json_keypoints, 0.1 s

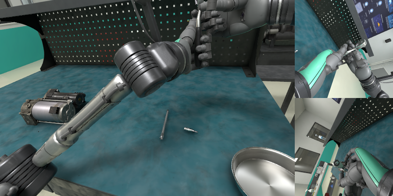R 629 57 1133, -34 94 4, 91 34 -25, 28, tips 15 14 109, 17 71 108, 6 43 69, -10 41 60, -22 40 54. L 616 -9 1076, 47 -88 6, -86 -44 24, 0, tips 65 -96 79, 22 -47 74, 6 -44 61, -12 -42 63, -29 -50 72. Head 19 13. Camera 235 30 1156, 80 32 -51, 31 -95 -10
{"right": {"points": [670.2, -55.4, 1128.5, 607.2, 49.0, 1138.9, 650.6, 65.4, 1126.9], "thumb": [14.9, 14.0, 109.4], "index": [17.3, 71.1, 108.1], "middle": [6.4, 42.7, 68.7], "ring": [-9.8, 40.9, 59.7], "little": [-21.7, 40.4, 53.9]}, "left": {"points": [559.8, 96.9, 1069.8, 607.1, -13.5, 1078.9, 624.3, -4.6, 1074.0], "thumb": [65.0, -95.7, 78.9], "index": [22.0, -47.1, 73.6], "middle": [5.7, -43.7, 60.9], "ring": [-11.8, -42.5, 63.5], "little": [-29.4, -49.8, 71.5]}, "head": [0.332, 0.231]}

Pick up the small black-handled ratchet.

{"right": {"points": [670.1, -55.5, 1128.7, 601.6, 46.8, 1140.5, 655.8, 67.3, 1125.6], "thumb": [13.9, 8.0, 118.4], "index": [15.7, 81.4, 112.8], "middle": [6.4, 43.7, 73.7], "ring": [-9.8, 41.0, 61.0], "little": [-21.3, 40.2, 55.4]}, "left": {"points": [559.8, 96.8, 1070.6, 607.2, -13.5, 1079.4, 624.4, -4.7, 1074.6], "thumb": [64.7, -95.5, 79.5], "index": [22.0, -46.1, 70.6], "middle": [4.7, -44.7, 58.9], "ring": [-11.8, -42.5, 61.5], "little": [-29.4, -49.3, 70.4]}, "head": [0.332, 0.233]}
